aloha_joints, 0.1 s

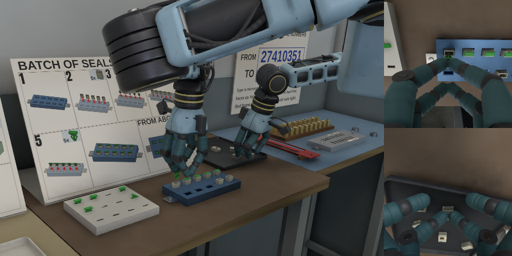R joints 10 65 -42 117 44 -68 -42, 393 -298 20, 21 -1 -98, 4 100 0, 37, tips 19 -26 111, 19 27 111, -19 8 129, -19 -8 129. L joints 65 18 -90 93 -114 84 -30, 411 7 69, 0 0 -100, -29 -96 0, 0, tips 19 7 130, 19 -7 131, -19 -6 130, -19 5 130. Torso joints 782. Base. Camera 2 727 394, 46 -84 -27, -86 -50 8
[1.133, 0.312, -1.575, 1.622, -1.998, 1.459, -0.526, 0.00, 0.019, 0.007, 0.130, 0.019, -0.007, 0.131, -0.019, -0.006, 0.130, -0.019, 0.005, 0.130, 0.177, 1.134, -0.736, 2.037, 0.762, -1.190, -0.734, 0.33, 0.019, -0.026, 0.111, 0.019, 0.027, 0.111, -0.019, 0.008, 0.129, -0.019, -0.008, 0.129, 0.782, 0.000, 0.000, 0.000]

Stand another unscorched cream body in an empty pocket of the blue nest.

[1.131, 0.308, -1.576, 1.616, -2.000, 1.456, -0.527, 0.00, 0.019, -0.007, 0.123, 0.019, 0.017, 0.117, -0.019, 0.015, 0.118, -0.019, -0.016, 0.117, 0.178, 1.132, -0.737, 2.034, 0.762, -1.191, -0.735, 0.33, 0.019, -0.026, 0.111, 0.019, 0.026, 0.110, -0.019, 0.000, 0.125, -0.019, 0.000, 0.125, 0.782, 0.000, 0.000, 0.000]
